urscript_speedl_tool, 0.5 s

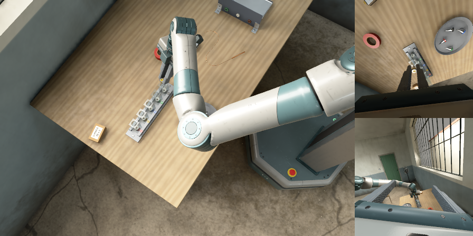R 232 656 910, -69 7 -72, -66 35 67, 128. L -107 1102 503, -31 92 -22, 57 -1 -82, 17. Camera 2035, -5 95 30, 100 5 0

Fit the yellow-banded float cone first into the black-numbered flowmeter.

speedl(in_tool([0.000, 0.000, 0.000, 0.00, 0.00, 0.00]), a=5) # right
rq_move(0) # right
speedl(in_tool([0.015, 0.000, 0.038, 0.00, 0.00, 0.00]), a=5) # left
rq_move(255) # left
